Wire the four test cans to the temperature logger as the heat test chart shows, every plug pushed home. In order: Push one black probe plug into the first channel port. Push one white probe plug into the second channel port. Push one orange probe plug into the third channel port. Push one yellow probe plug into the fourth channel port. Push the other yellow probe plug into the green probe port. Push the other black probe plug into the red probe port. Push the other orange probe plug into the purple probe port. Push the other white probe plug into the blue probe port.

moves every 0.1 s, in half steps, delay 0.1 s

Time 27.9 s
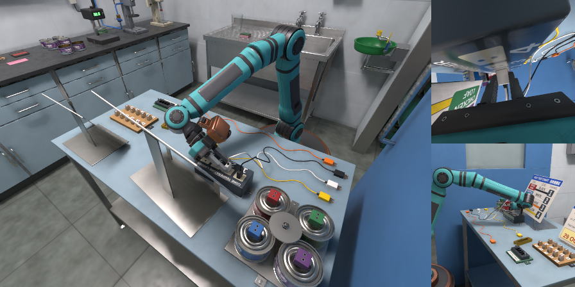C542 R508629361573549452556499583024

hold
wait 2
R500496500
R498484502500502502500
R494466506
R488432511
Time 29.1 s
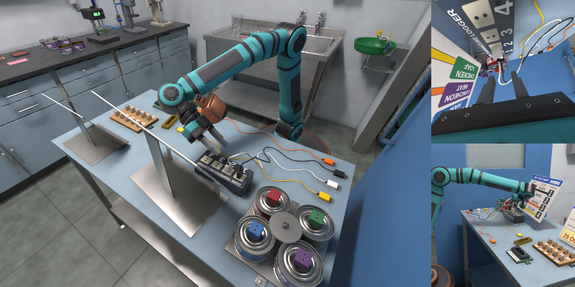C542 R503611367570554453556499583035

R464472634528500539500
R466488636532500545500
R468498632534500548500
R470504628537498552500
R472508625537500554500
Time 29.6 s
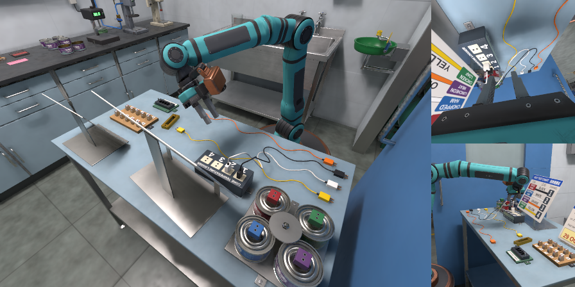C542 R495603395551579465557500582035

R472510623539500554500
R474514621539500554500
R472516619539498554500
R472520619539498556500
R474522621539500556500
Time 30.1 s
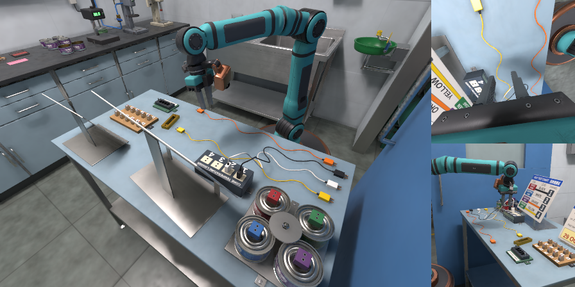C542 R489606422516598490557500582035

R474526623537500554500
R474530625537500552500
R472536627534500550500
R472542627532500547500
R474554623528500541500
